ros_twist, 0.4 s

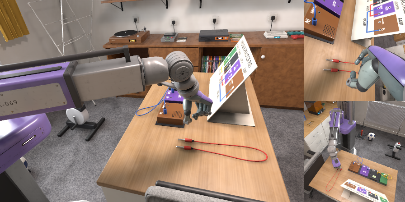R 596 406 126, 6 -29 -95, 33 91 -26, 7, tips 18 29 104, 18 67 105, 6 36 87, -9 31 78, -19 32 71. Base. Camera 718 -96 550, -40 74 -54, 90 43 -9

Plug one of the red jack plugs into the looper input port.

twist: {linear: {x: 0.031, y: -0.015, z: -0.075}, angular: {x: 0.35, y: 0.49, z: 0.38}}
gripper: {position: 0.008}
thumb: {thumb_x: 0.000, thumb_y: 0.000, thumb_z: 0.000}
index: {index_x: 0.000, index_y: 0.000, index_z: 0.000}
middle: {middle_x: 0.000, middle_y: 0.000, middle_z: 0.000}
ring: {ring_x: 0.000, ring_y: 0.000, ring_z: 0.000}
little: {little_x: 0.000, little_y: 0.000, little_z: 0.000}
cmd_vel: {linear: {x: 0.000, y: 0.000}, angular: {z: 0.000}}
